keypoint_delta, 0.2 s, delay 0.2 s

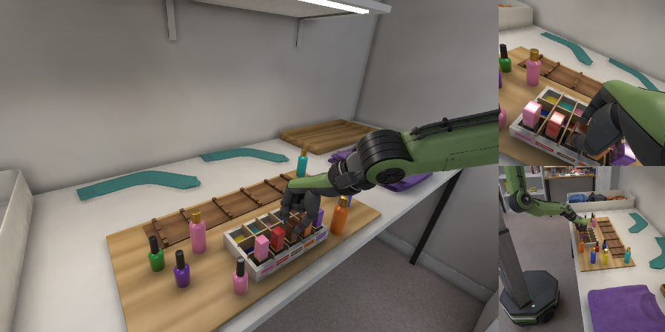R 104 327 382, -20 97 -12, -58 -2 82, 7, tips 16 32 124, 15 63 125, 7 45 64, -10 43 56. Base. Camera 418, 2 45 89, 100 -3 0

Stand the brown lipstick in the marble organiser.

R500501500503499496497499504t500496500i500504500m500500500r500500500 B500500500
